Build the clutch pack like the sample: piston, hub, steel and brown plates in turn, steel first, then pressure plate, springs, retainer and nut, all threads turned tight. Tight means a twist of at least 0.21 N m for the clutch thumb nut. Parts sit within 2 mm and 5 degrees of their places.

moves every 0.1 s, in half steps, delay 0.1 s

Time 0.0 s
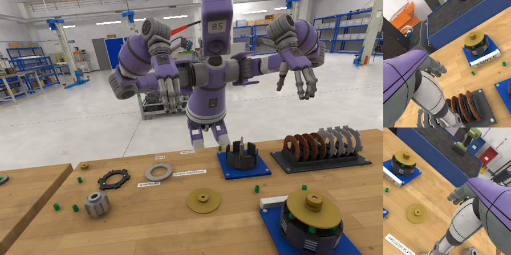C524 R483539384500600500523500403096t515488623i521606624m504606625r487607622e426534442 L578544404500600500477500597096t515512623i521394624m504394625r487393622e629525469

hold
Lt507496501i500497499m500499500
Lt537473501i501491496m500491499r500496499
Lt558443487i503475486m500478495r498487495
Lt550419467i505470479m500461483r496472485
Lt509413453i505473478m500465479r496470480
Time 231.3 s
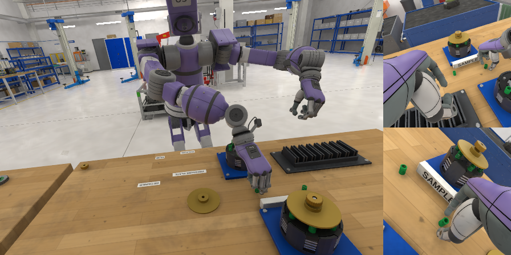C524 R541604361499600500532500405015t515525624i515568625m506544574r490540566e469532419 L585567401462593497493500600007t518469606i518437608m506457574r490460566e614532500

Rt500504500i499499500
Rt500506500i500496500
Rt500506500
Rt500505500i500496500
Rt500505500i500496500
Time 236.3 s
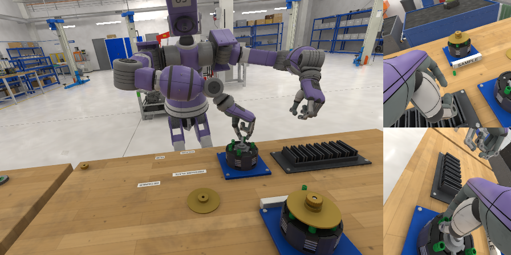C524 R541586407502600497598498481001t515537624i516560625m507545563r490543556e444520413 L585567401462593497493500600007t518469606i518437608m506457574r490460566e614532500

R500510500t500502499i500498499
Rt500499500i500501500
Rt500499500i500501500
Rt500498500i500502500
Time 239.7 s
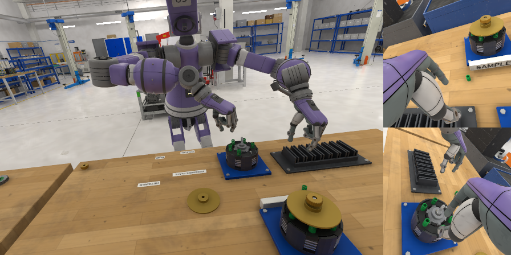C524 R521572402513599507583493444011t515529624i515566625m506544574r490540566e420517417 L580582378483598495452496588031t515487625i515427626m506457575r490460566e601540474

R438492482513534491500 L485540435508466485500t500491500i500505500
R438492484511534491500e440500526 L485542437506466485500t500491500
R438492484511536493500 L486540441506470485500t500495499i501510498m500500499
R438490482511536493500 L486536447506472485500t500499500i500501500m499500500
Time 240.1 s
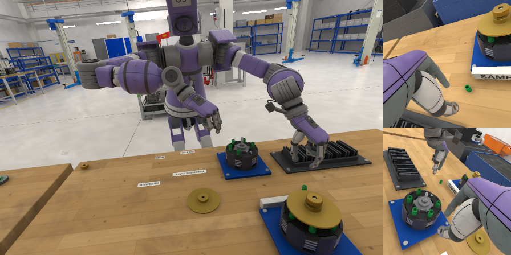C524 R509570399522597511566493425011t515529624i515566625m506544574r490540566e408517423 L577591365493600497433498575017t515477625i515433625m506457574r490460566e586542458

R438492482511534493500 L487528457505476487500t500497499i500502499
R438492484511534491500 L491520469503482492500t501487497i501509497m500500498r500500498
R440492486511532491500 L496512482t500498500i500498500m501500500r500500501
R446492486511530493500 L501504494500498498500r500500501
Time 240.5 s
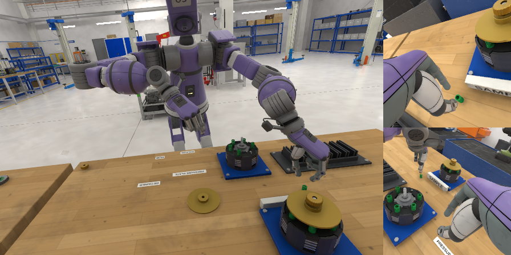C524 R496569396531594512545496411011t515529624i515566625m506544574r490540566e397519430 L575595358499600500424500566006t516469623i516439623m506457573r490460565e573541449

R459494488510524495500 L502500500500500498500m500500501
R469496491506518497500 Li499497501
R481498496504510498500
hold
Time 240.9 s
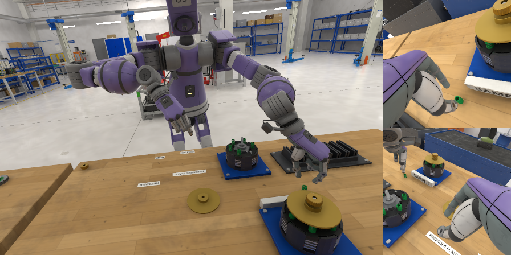C524 R490568394535593512533500405011t515529624i515566625m506544574r490540566e392519434 L575595358500600500424500565015t515474624i515431625m506457574r490460566e573541449

R500500500500500500500
R502500500
hold
L500502500
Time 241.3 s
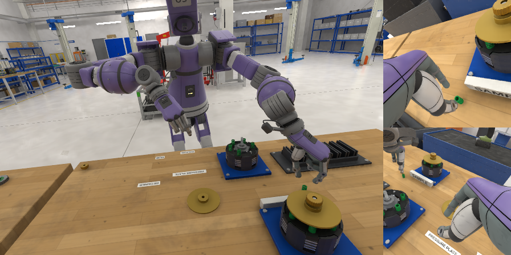C524 R490568394535593512533500405011t515529624i515566625m506544574r490540566e392519434 L575595358500600500424500565015t515474624i515431626m506457574r490460566e573541449

L500512500
L500522500
L500528500
L498530500
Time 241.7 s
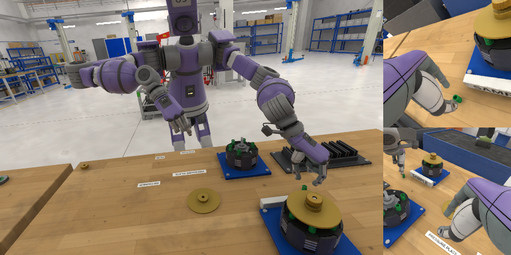C524 R490568394535593512533500405011t515529624i515566625m506544574r490540566e392519434 L575598358500600500424500565015t515474624i515431626m506457574r490460566e572543449

L498530500
L500528500
L500516500
hold
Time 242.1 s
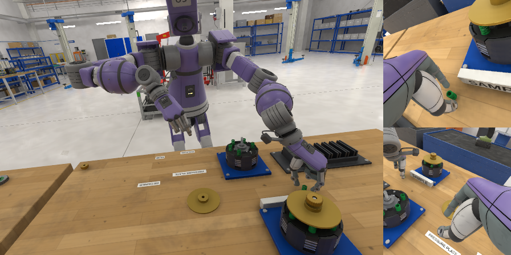C524 R490568394535593512533500405011t515529624i515566625m506544574r490540566e392519434 L575604358500600500424500565015t515474624i515431626m506457574r490460566e570545449

hold
L500500500t500497500i500503500
Lt500495500i500506500
Lt500495500
Lt500496500i501506500
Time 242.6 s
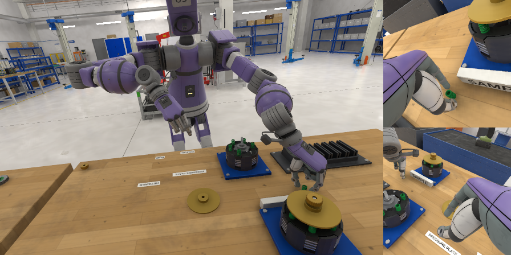C524 R490568394535593512533500405011t515529624i515566625m506544574r490540566e392519434 L575604358500600500424500565009t515470624i515436626m506457574r490460566e570545449

Lt500496500i501506500
Lt500496500i501506500
Lt499496500i500506500
Lt499500500i500502500
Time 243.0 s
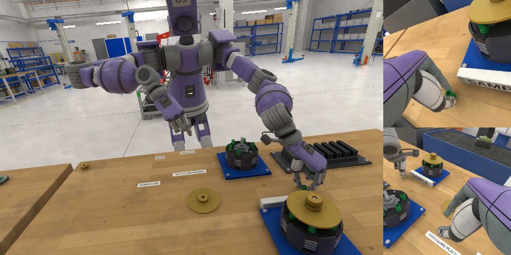C524 R490568394535593512533500405011t515529624i515566625m506544574r490540566e392519434 L575604358500600500424500565003t515467625i516442626m506457574r490460566e570545449

Lt501496499i501506498m500500499r500500499
Lt502491497i502509496m500500497r500500497
Li501508497
Lt501489497i501509497m500500497r500500497
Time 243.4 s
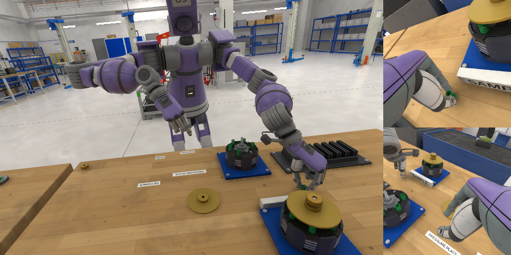C524 R490568394535593512533500405011t515529624i515566625m506544574r490540566e392519434 L575604358500600500424500565002t516466624i516443625m506457572r490460564e570545449

Lt500490497m500500497r500500497
Lm500500497
Lt500491498m500500497r500500497
L500496500
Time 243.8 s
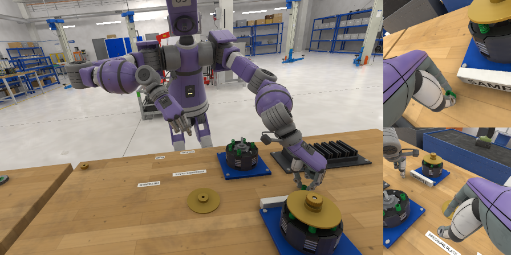C524 R490568394535593512533500405011t515529624i515566625m506544574r490540566e392519434 L575604358500600500424500565001t515466624i516443626m506456568r490460561e570545449

L498480502500504500500m500500497r500499497e516486502
L494460505500510500500
L489454511500520500500t501491497m500500497r500499498
L482462518502530502500
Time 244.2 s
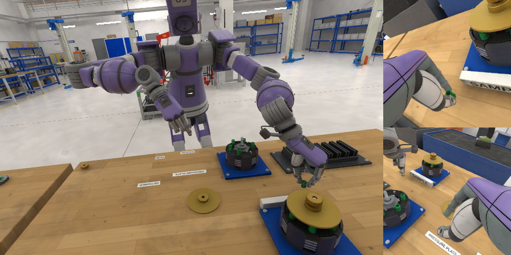C524 R490568394535593512533500405011t515529624i515566625m506544574r490540566e392519434 L574597359501600499429501571001t515466625i516443626m507456565r490459557e575542451

L478470520502536502500m500499498r500499498
L476474521500538500500
L476480523500538500500
L476482523500538500500
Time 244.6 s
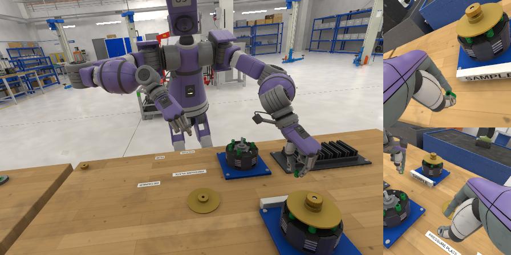C524 R490568394536593512533500405011t515529624i515566625m506544574r490540566e392519434 L569592364501600500450501587002t515466624i516443626m507455563r490458556e584542456

L478484520500538502500
L476484521500540502500
L478486522500538502500
L476488523500538500500
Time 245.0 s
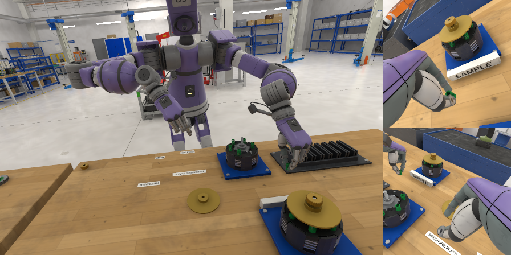C524 R490568394536593512533500405011t515529624i515566625m506544574r490540566e392519434 L564589368500600500475501597002t515466624i516443626m507455563r490458556e590542461

L476488521500538500500e522488518
L476488521502538500500
L478486520502538502500
L476490523500538502500
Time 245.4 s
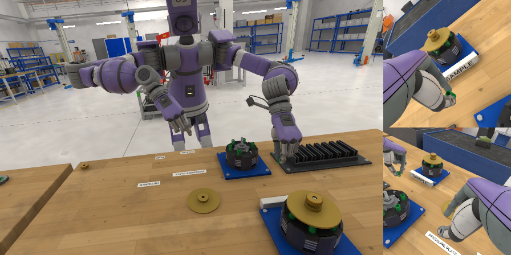C524 R490568394535593512533500405011t515529624i515566625m506544574r490540566e392518434 L560586373501600500502500600002t515466624i516443626m507455563r490458556e594540465

L476488523500538502500
L476488523500538500500
L478486520500538500500
L478488520500538500500
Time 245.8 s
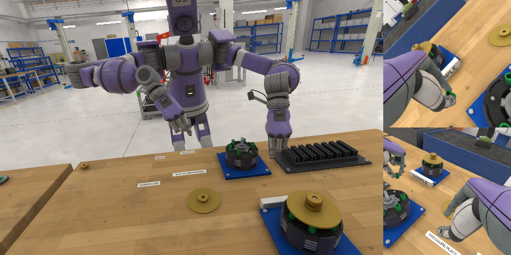C524 R490568394535593512533500405011t515529624i515566625m506544574r490540566e392518434 L555584377500600499529500596002t515466624i516443626m507455563r490458556e596539467

L478488520500538500500
L476490521500538500500
L476490521502538502500
L476490523502538502500
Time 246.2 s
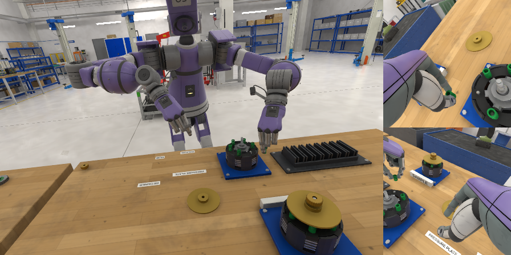C524 R490568394535593512533500405011t515529624i515566625m506544574r490540566e392518434 L550582382500600500554500584002t515466624i516443626m507455563r490458556e597538468

L476490523500538500500
L476494523500538500500e500494496
L478498520500536500500
L480500518502534500500
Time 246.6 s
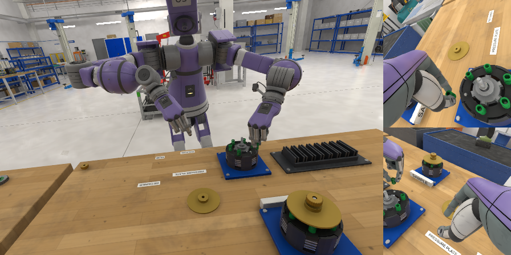C524 R490568394535593512533500405011t515529624i515566625m506544574r490540566e392518434 L546580386500600499574500567002t515466624i516443626m507455563r490458556e597537467

L483510514502526500500
L489516509500518500500
L495514507
hold
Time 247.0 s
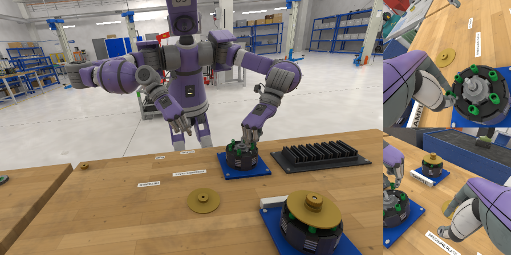C524 R490568394535593512533500405011t515529624i515566625m506544574r490540566e392518434 L543582389500600499583500556002t515466624i516443626m507455563r490458556e596539466

hold
hold
L500506500
L500512500498502500500
L500516500
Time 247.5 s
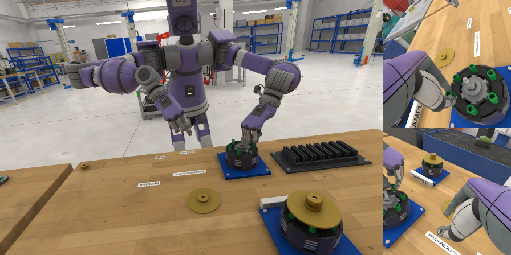C524 R490568394535593512533500405011t515529624i515566625m506544574r490540566e392518434 L543584389500600499583500556002t515466624i516443626m507455563r490458556e596539467

L500514500
L498514500
L498514500t501493498i501507498r500499500
L500510500t500498499i500502499r500499500
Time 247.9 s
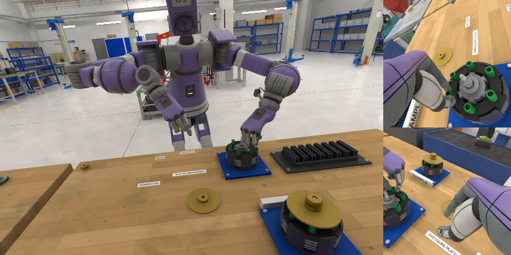C524 R490568394535593512533500405011t515529624i515566625m506544574r490540566e392518434 L543587389500600499583501556002t515466624i516443626m507455563r490457556e596541467

Lt500501500i500499500r500501500
Lt500501500i500499500r500501500
Lt500502500i500498500
Lt500502500i500498500
Lt500505500i499493500m500500502r500500502
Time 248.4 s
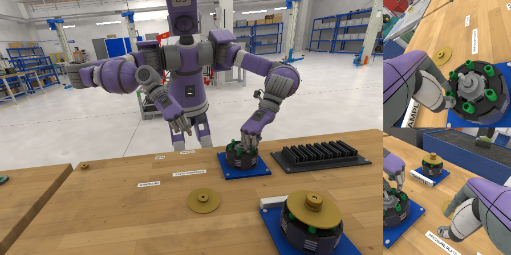C524 R490568394535593512533500405011t515529624i515566625m506544574r490540566e392518434 L543587389500600499583501556005t515468624i516441626m507455563r490458556e596541467

Lt500504500i499494500m500501505r500501505
Lt500502500m500501504r500502506
Lm500502505r500502506
Lm500502504r500501505
